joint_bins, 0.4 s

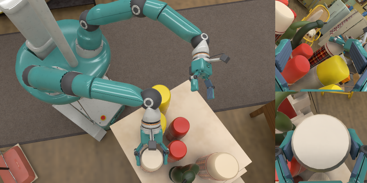R joints -22 55 37 111 -80 75, 714 -203 310, 48 -62 -61, -79 -61 0, 80. L joints 3 46 55 77 58 120, 735 92 369, 53 -85 0, -61 -38 69, 96. Torso joints 522. Camera 704 -261 1094, -22 29 -93, 81 58 -1

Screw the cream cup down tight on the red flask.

128 125 133 128 130 130 255 128 128 128 128 128 128 255 128
